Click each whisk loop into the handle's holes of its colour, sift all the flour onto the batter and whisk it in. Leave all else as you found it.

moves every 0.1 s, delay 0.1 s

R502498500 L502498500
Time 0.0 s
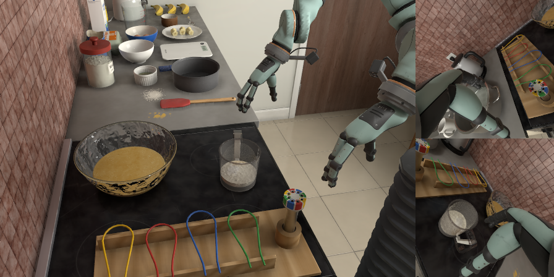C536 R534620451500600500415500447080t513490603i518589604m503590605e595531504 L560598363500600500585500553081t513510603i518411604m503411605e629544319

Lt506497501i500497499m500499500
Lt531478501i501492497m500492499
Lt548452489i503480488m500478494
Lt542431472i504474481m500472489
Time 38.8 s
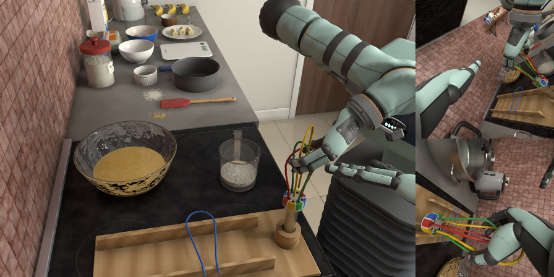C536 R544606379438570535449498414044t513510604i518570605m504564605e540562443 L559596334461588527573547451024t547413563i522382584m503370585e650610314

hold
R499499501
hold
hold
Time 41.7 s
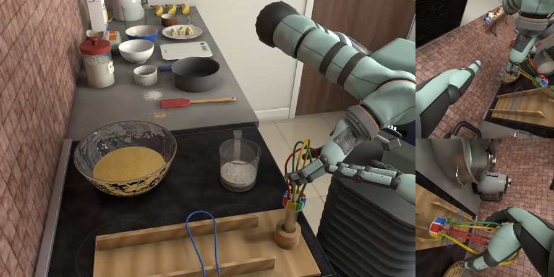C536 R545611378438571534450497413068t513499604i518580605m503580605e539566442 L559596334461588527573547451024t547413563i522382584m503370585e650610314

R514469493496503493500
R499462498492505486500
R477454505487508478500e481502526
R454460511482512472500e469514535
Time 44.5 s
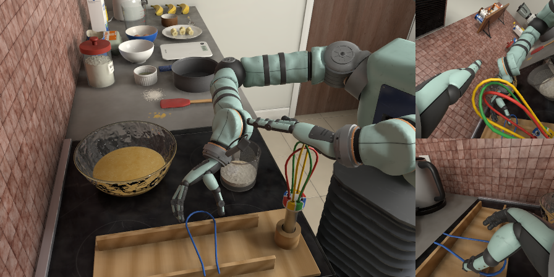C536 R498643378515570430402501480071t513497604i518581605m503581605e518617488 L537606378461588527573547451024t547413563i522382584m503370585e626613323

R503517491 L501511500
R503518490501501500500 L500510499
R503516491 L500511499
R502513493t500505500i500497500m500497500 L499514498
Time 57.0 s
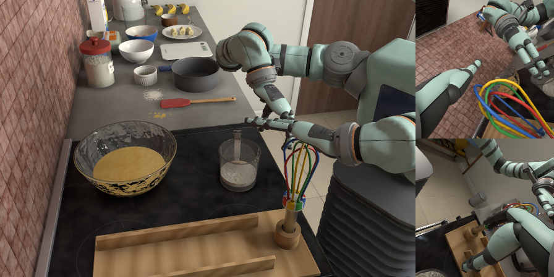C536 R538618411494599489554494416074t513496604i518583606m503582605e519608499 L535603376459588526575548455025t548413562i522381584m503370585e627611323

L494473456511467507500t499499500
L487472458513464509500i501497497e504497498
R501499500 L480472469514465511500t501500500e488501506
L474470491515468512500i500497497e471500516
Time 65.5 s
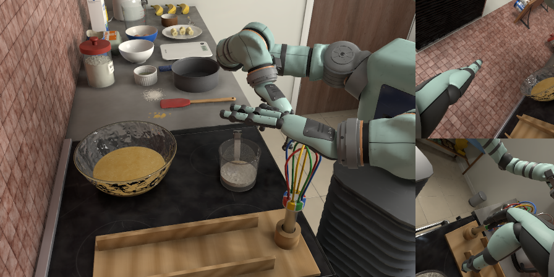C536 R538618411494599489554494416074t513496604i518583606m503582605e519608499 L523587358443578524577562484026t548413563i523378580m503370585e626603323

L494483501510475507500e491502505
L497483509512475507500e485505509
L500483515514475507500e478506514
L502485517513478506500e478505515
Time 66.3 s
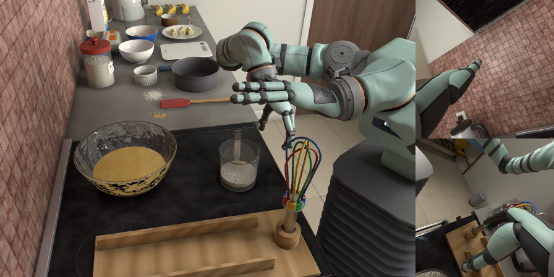C536 R538618412494599489554494416074t513496604i518583606m503582605e519608499 L520577364423563505558567547026t547413562i523378580m503370585e616603330

hold
hold
Li500502501m500500499
Lt506504502i499504505m501500500
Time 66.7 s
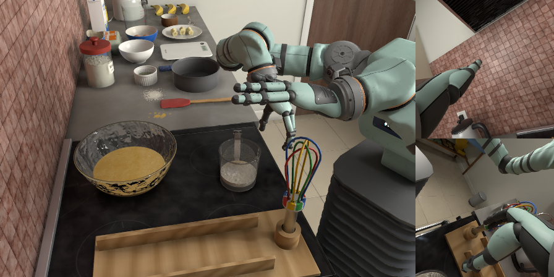C536 R538618412494599489554494416074t513496604i518583606m503582605e519608499 L520577363423563504557567547026t547413562i523378580m503370585e616603330

Lt518523514i498512512m500509508
Lt515548530i496522518m500522515
Lt490569538i496522517m500529516
Lt452577529i497520512m500527510
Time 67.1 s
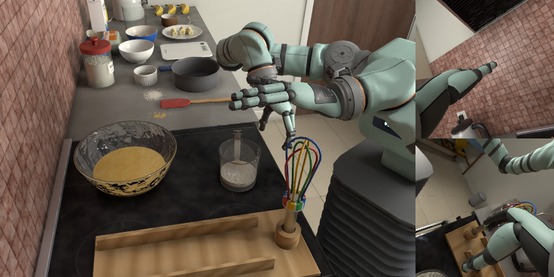C536 R538618412494599489554494416074t513496604i518583606m503582605e519608499 L520577363423563504558567547040t565443582i520395596m503387600e616603330

Lt455551514
Lt468529501m500509501
Lt487513497m500505500
Lt493507498
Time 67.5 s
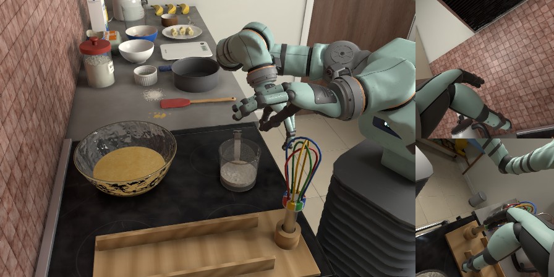C536 R538618412494599489554494416074t513496604i518583606m503582605e519608499 L520577363423563504558567547081t518506605i518410604m504409606e616603330

B500499500
B497492497
B491479493
B485465488
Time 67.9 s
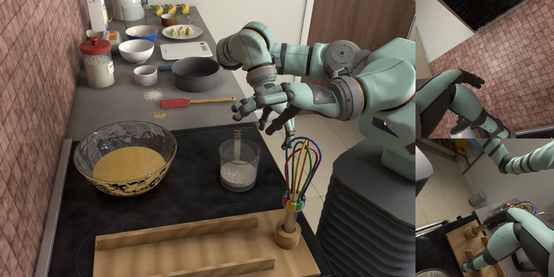C536 R537618413494599490553495415074t513496604i518583606m503582605e519608501 L519577365423563505558567547081t513511603i518410604m504410605e615603331

B481455484
B478451483
B478451483
B481456485
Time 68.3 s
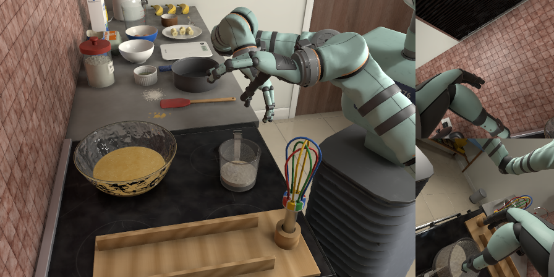C536 R530618442493599489549494413074t513496604i518583606m503582605e516608526 L510576395423563508560567543081t513511603i518410604m504410605e605603352

B486466488
B491480493
hold
hold
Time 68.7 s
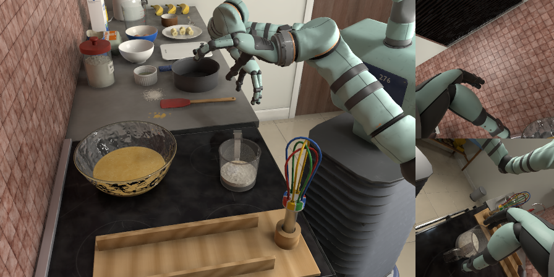C536 R526618458493599489546493412074t513496604i518583606m503582605e515608544 L505577412423563511561567542081t513511603i518410604m504410605e599603368

hold
hold
hold
hold
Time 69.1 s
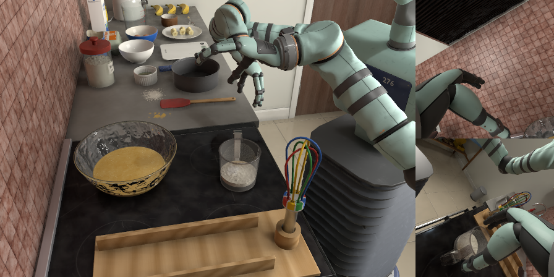C536 R527618456493599490547494412074t513496604i518583606m503582605e515608545 L505577409423563511561567542081t513511603i518410604m504410605e598603369

hold
hold
L502499497
hold
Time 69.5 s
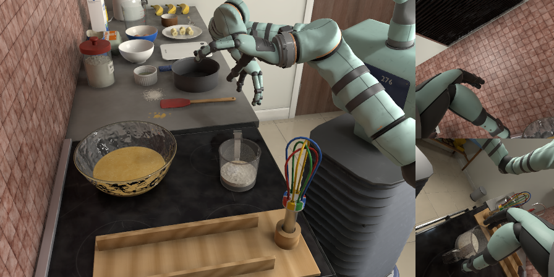C536 R527618457493599489547494412074t513496604i518583606m503582605e515608545 L505577410423563511561567542081t513511603i518410604m504410605e598603369

hold
hold
hold
hold
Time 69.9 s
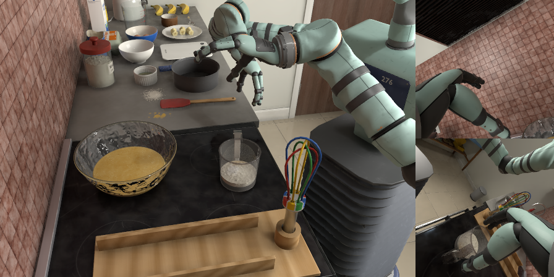C536 R527618457493599489547494412074t513496604i518583606m503582605e515608545 L505577410423563511561567542081t513511603i518410604m504410605e598603369

hold
hold
hold
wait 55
R496506493504507496500t500499500m500501500
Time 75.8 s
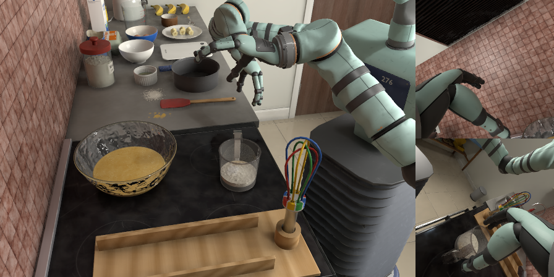C536 R527618457493599489547494412074t513496604i518583606m503582605e515608545 L505577410423563511561567542081t513511603i518410604m504410605e598603369

R490513484508514492500
R484519475513523489500
R480523471516528488500
R485524478513523491500
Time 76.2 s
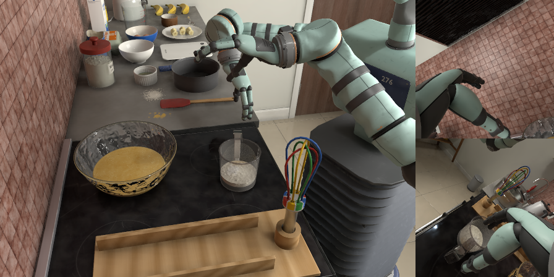C536 R522625450506600505522503403075t513495604i518583606m503583605e513607539 L505577410423563511561567542081t513511603i518410604m504410605e598603369

R493522489508515495500
R499512497503507498500
R501503500
hold
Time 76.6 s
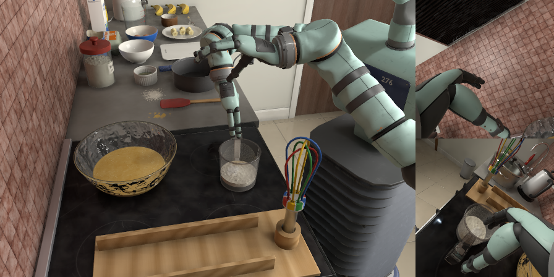C536 R518632445515598513504513401075t513495604i518583606m503583605e512607532 L505577410423563511561567542081t513511603i518410604m504410605e598603369

hold
hold
hold
hold
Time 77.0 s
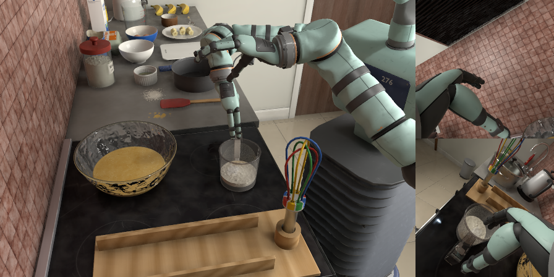C536 R518633445515598513504513401075t513495604i518583606m503583605e512608532 L505577410423563511561567542081t513511603i518410604m504410605e598603369

R502500501t500501500
R503508502
R505517502
R506523503500500501500
R506525504
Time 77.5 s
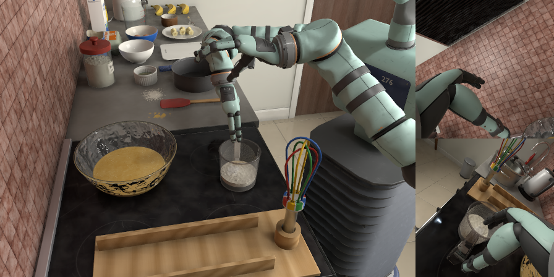C536 R519637446515598513504512401074t513496604i518583606m503583605e512610533 L505577410423563511561567542081t513511603i518410604m504410605e598603369

R505523504
R504519503
R504510501
hold
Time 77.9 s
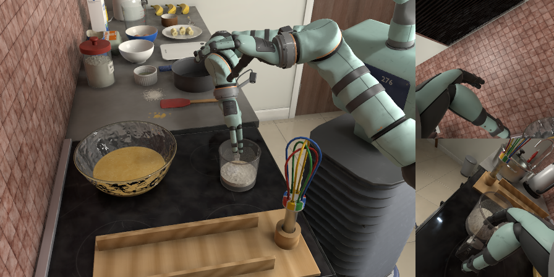C536 R521647447514598513504512401074t513496604i518583606m503583605e513616536 L505577410423563511561567542081t513511603i518410604m504410605e598603369

hold
Rt500503500i500498500m500497500
Rt500509500i500493500m500491500
Rt500512500i500489500m500488500
Rt499512500i500490500m500488500
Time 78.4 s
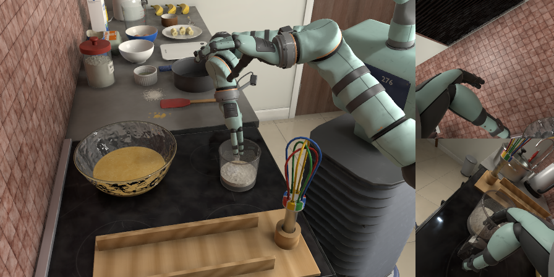C536 R521648447514598513504513401067t513500605i518580606m503580605e513616536 L505577410423563511561567542081t513511603i518410604m504410605e598603369

Rt499499500i500490500m500493500
Rt500504500i500500499m500499500
Rt501513500i500498500m500499500
Rt501522499i500495500m500498499
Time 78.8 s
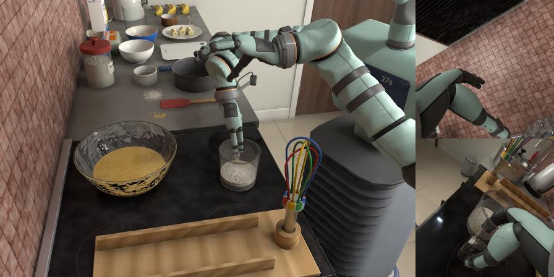C536 R521648447514598513504512401058t513502604i518572606m503572605e513616536 L505577410423563511561567542081t513511603i518410604m504410605e598603369

Ri500492500m500495499
R501499500i500489500m500492499
Rt501516498
hold
hold
